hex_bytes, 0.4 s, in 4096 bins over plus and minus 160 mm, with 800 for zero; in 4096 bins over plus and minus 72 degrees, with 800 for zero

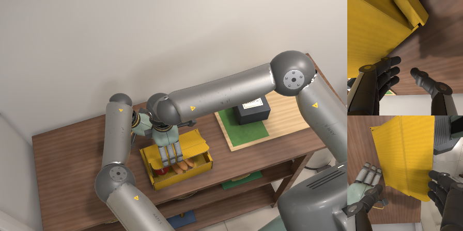R -82 998 483, -1 100 0, 32 0 -95, 91, tips 0 -55 145, 23 53 146, 0 54 147, -23 54 146. L -140 1158 620, 41 90 14, -83 31 46, 20, tips 0 20 145, 23 -17 146, 0 -18 147, -23 -18 147. Base. Camera 1226, -5 86 51, 100 6 0

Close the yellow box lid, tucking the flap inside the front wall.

8038769888098007FE5D180080080080080080080080D7FF8007F08027FD7FA800800800800D6B800800800800800800800800800800800800800800800
